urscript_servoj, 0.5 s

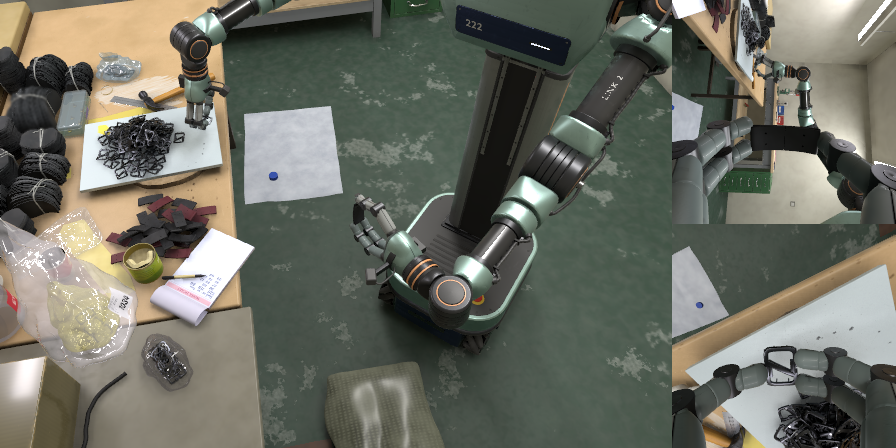R joints -1 64 75 61 -78 -36, 408 -650 74, 6 -9 -99, 92 39 2, 21, tips 0 -22 130, 12 16 131, -12 17 131. L joints 42 -9 41 82 -102 83, 542 -72 223, -32 -95 -1, -2 0 100, 57, tips 0 38 145, 12 -36 147, -12 -36 147. Torso joints 704. Camera 1045 251 985, -48 -37 -80, -57 82 -3
servoj([-0.0162, 1.1201, 1.3019, 1.0647, -1.3618, -0.6294]) # right
rq_move(212) # right
set_thumb([0.000, -0.022, 0.130]) # right
set_index([0.012, 0.016, 0.131]) # right
set_middle([-0.012, 0.017, 0.131]) # right
servoj([0.7391, -0.1494, 0.7233, 1.4279, -1.7812, 1.4445]) # left
rq_move(140) # left
set_thumb([0.000, 0.038, 0.145]) # left
set_index([0.012, -0.036, 0.147]) # left
set_middle([-0.012, -0.036, 0.147]) # left
set_torso([0.704])

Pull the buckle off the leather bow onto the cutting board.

servoj([0.0171, 1.0302, 1.2271, 0.9403, -1.3221, -0.6782]) # right
rq_move(243) # right
set_thumb([0.000, -0.016, 0.127]) # right
set_index([0.012, 0.010, 0.128]) # right
set_middle([-0.012, 0.011, 0.128]) # right
servoj([0.7386, -0.1494, 0.7242, 1.4279, -1.7813, 1.4449]) # left
rq_move(170) # left
set_thumb([0.000, 0.023, 0.143]) # left
set_index([0.012, -0.024, 0.145]) # left
set_middle([-0.012, -0.024, 0.145]) # left
